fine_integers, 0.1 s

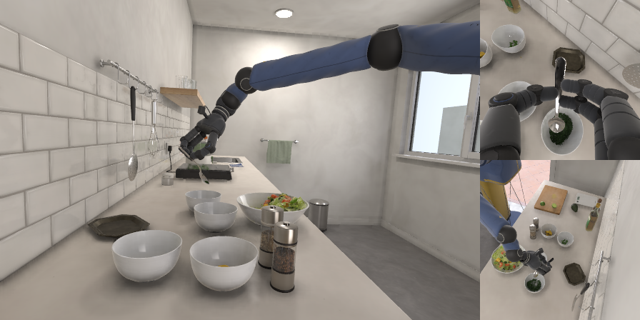R 825 -863 207, 49 39 -78, 68 -73 6, 2, tips 0 -15 159, 15 10 160, -15 9 160. Camera 729 -28 291, -8 -99 -10, -100 8 5
82534,-86259,20713,-25895,-10449,-9515,165,0,-1465,15851,1517,1025,15962,-1517,877,15970

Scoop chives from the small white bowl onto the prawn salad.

86137,-87128,19800,-26479,-10289,-9698,0,0,-1230,15734,1517,853,15891,-1517,682,15816
